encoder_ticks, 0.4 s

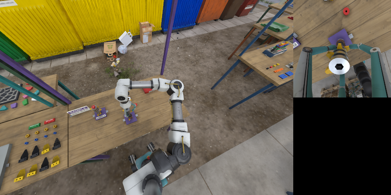R joints 110 36 -91 101 -78 95 43, 487 -69 155, 0 0 -100, -92 -39 0, 46, tips 0 -28 198, 27 16 199, -25 15 200. Torso joints 282. Camera 120 -40 952, 45 -25 -86, -49 -87 0
3298,2456,1009,3201,1166,3128,2534,46,0,-28,198,27,16,199,-25,15,200,282

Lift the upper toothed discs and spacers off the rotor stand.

3344,2465,1030,3182,1209,3174,2516,31,0,-1,190,-8,-5,186,10,-6,185,283
